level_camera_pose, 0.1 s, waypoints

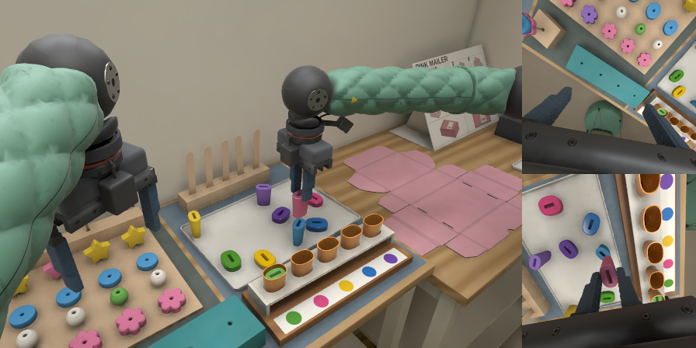R 77 445 638, 0 100 0, 56 0 -83, 25. L -181 327 350, 0 100 0, 53 0 85, 110. Camera 601, -1 54 84, 100 1 0
R519611410500600500556500417025 L455582337500600500553500585110

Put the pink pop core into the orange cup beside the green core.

R519609396501600500556500417019
